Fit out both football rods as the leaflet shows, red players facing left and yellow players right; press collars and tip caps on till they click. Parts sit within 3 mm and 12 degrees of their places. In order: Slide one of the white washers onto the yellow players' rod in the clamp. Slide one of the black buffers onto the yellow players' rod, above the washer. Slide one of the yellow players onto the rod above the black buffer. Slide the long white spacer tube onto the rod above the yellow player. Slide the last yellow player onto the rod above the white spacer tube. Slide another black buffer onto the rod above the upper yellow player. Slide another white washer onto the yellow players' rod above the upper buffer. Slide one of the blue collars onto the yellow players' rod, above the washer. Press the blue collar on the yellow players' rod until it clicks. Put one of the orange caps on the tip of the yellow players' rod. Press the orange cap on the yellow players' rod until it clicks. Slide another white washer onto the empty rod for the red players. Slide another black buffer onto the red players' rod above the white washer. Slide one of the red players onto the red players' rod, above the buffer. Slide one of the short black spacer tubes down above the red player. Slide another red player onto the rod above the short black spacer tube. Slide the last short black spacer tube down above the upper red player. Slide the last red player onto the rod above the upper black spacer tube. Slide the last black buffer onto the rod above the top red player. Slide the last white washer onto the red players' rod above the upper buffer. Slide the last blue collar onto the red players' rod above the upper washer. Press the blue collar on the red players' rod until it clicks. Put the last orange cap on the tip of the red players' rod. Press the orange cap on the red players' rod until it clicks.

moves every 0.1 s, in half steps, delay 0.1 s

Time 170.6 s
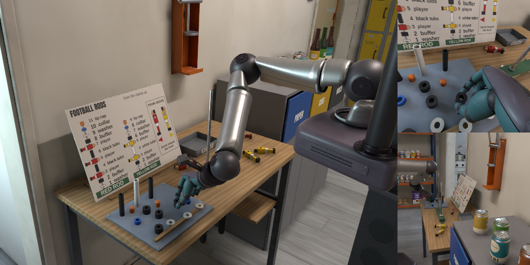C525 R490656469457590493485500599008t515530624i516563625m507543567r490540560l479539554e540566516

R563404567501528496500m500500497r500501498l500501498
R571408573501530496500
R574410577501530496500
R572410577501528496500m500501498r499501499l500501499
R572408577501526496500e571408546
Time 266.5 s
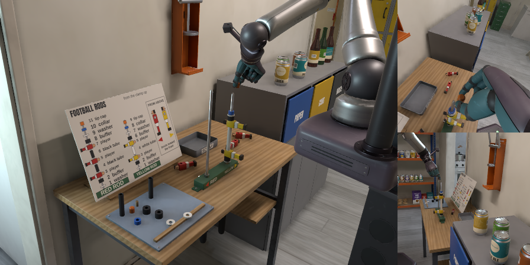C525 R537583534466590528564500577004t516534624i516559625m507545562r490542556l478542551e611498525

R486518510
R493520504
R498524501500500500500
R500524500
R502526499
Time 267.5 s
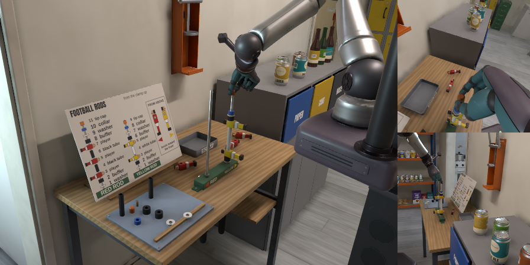C525 R535591536466590528564500577003t517534624i516560625m507545562r490543556l478542551e605502529

hold
hold
Rt501504499i501494498
Rt500499500i500499500
Rt500498500i500502500
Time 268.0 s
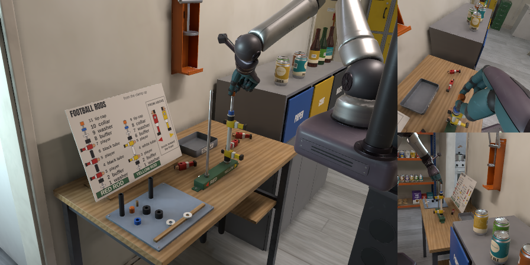C525 R535591536466590528564500577004t516534623i516560625m507545562r490543556l478542551e605502529

Rt500496500i499504500
Rt500494500i500506499m500500502r500499502l500499501
Ri500505500m500497504r500500504l501498505
Rt499497501i500503500m499498508r500498506l500499504
Rt499498501m499500506r500499503l501498504
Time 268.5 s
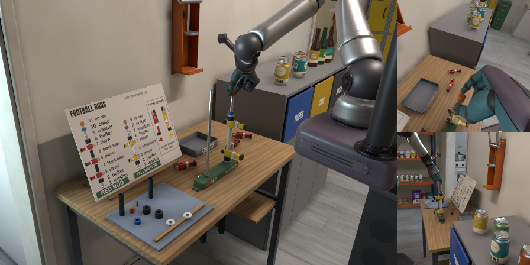C525 R534591536466590528564500577013t516528624i515567625m507544564r490542558l478541552e605502529

R502490501m500500503r500498504l500499504
R504476501i500499500m500500502r500498503l501499504
R508464506m500500502r500499503e526486490
R516462512m500500502r500500502
R522474519m500500502
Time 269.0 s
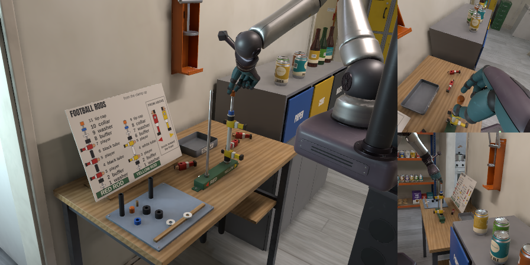C525 R535588536466590528564500577015t515526625i515568625m506543571r490540564l479539559e607500527

R524492520m500500502
R519506515m500500502r500500501
R513514509
R505516503
R502514501
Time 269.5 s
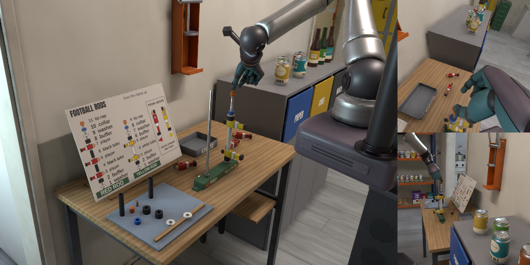C525 R538587540466590528564500577014t515526625i515567625m507543574r490540566l479539559e613500527

R502514499
hold
R501508502
R501502502t498499500
R501496502t497499500
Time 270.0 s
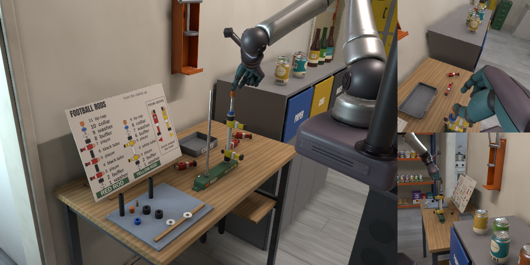C525 R538588539465590528564501577013t517527624i515567625m507543574r490540566l479539559e613500527

R501486502t497499500
R502482499t497499500
R502484499t499500500
Rt501500500
hold
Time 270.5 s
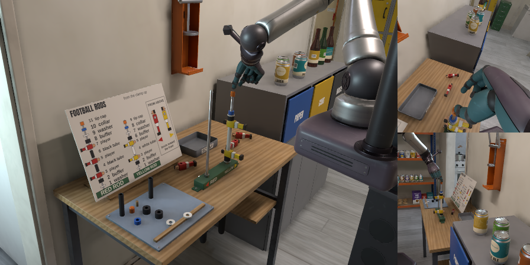C525 R538585540466590528564500577014t514526624i515567625m507543574r490540566l479539559e613499526

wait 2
Rt500496501i499506501
Rt500485502i499518502
Rt500472501i500530500
Rt500468498i500530497
Rt500477496i501519496
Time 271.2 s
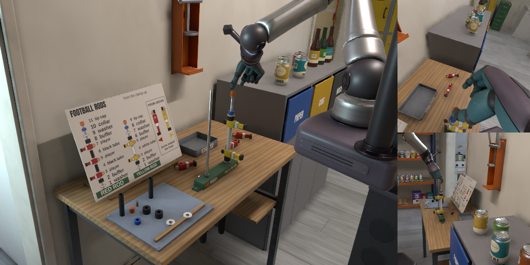C525 R538585540466590528564500577039t515511626i514586628m506543574r490540566l479539559e614498526

Rt500488497
hold
hold
hold
R504496486t501516501i500489500
R505498474500502500500t501517500
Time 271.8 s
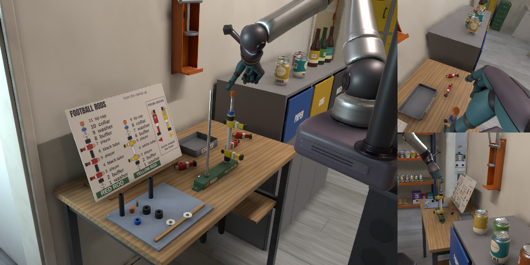C525 R538585540466590528564500577070t515488623i515601625m506543574r490540566l479539559e613498526

R498510449t500514497i500490498e464504504
R487530427502506501500t500510491i500490487e428514510
R476550409502506501500t500511484i500488482e392526514
R467566399502508501500t501511486i501490485e364538512
R462572396501508502500t500511491i501491494e350550506
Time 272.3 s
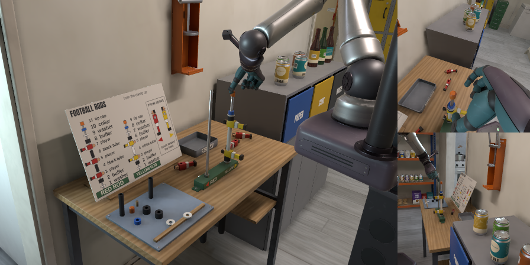C525 R537589529466589529566500575035t516511615i515580614m506543574r490540566l479539559e604500527

R458576398t501510497i501491499e348560498
R456578398500506500500t500502499i500497499r500500499e347568488
R455580401t500501500i500497500r500501500e348560463
R451580402500504500500e355552444
R448580405t500502500
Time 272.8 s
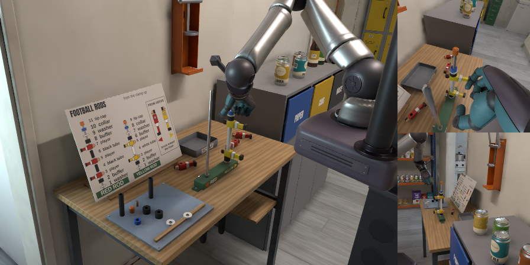C525 R527605509467589532569500572020t517522606i517571607m506543574r490540566l479539559e573512526

R446578405500502500500t500501500i500499500
R446580407t501503499i501497499m500500499r500500499l500501499
R444578408498500499500t500501500i500499500m500501500r500499500l500500501
R444578408t500503499i500497499m500500499r500500499l500500499
R444576406498496499500t500500501i499502500m500500501r500500501l500500501
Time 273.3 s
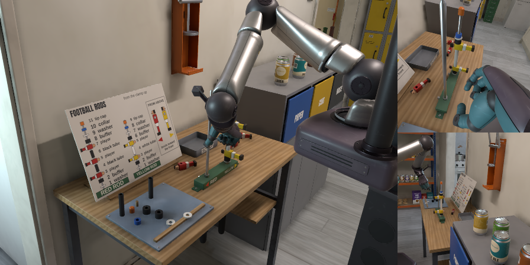C525 R515622489468589532570499571015t517525606i518567607m506543574r490540566l479539559e546526513

R445574403e426586423
R445572403498494499500
R445572403498494499500
R445572401496492499500
R445572403496492499500
